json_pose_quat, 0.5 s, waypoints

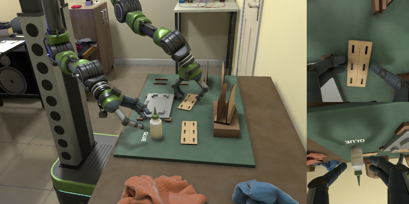R 492 -481 80, 82 6 -57, -7 100 1, 52, tips 0 -35 145, 12 34 146, -12 34 146. L 613 -217 26, 0 1 -100, 98 -20 0, 54, tips 0 36 134, 12 -35 135, -12 -35 135. Base. Camera 737 -1186 561, -24 84 -49, 97 25 -5
{"right": {"position": [0.492, -0.481, 0.080], "rotation": [0.463, -0.031, 0.886, 0.019], "gripper": 0.052, "thumb": [0.000, -0.035, 0.145], "index": [0.012, 0.034, 0.146], "middle": [-0.012, 0.034, 0.146]}, "left": {"position": [0.613, -0.217, 0.026], "rotation": [0.003, -0.775, -0.632, -0.001], "gripper": 0.054, "thumb": [0.000, 0.036, 0.134], "index": [0.012, -0.035, 0.135], "middle": [-0.012, -0.035, 0.135]}, "base": [0.000, 0.000, 0.000]}

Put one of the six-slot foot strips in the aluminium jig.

{"right": {"position": [0.492, -0.485, 0.078], "rotation": [0.462, -0.031, 0.886, 0.019], "index": [0.012, 0.035, 0.146], "middle": [-0.012, 0.035, 0.146]}, "left": {"position": [0.613, -0.218, 0.013], "rotation": [0.002, -0.775, -0.632, -0.001], "index": [0.012, -0.035, 0.134], "middle": [-0.012, -0.035, 0.134]}}
